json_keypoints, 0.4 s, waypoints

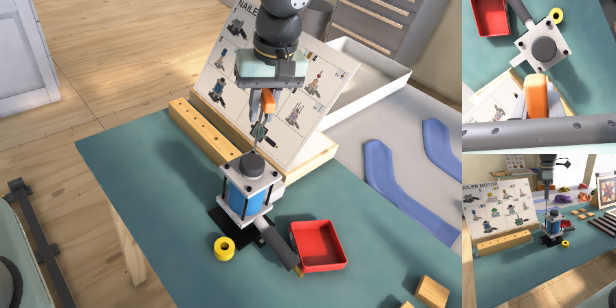R 570 -22 1100, 0 0 -100, -87 50 0, 19. Camera 200 -342 1474, 49 51 -71, 78 -62 9
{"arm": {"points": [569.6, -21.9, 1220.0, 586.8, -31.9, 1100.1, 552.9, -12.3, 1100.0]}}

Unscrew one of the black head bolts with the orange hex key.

{"arm": {"points": [571.4, -20.1, 1213.6, 579.6, -24.6, 1093.5, 562.2, -14.8, 1093.6]}}
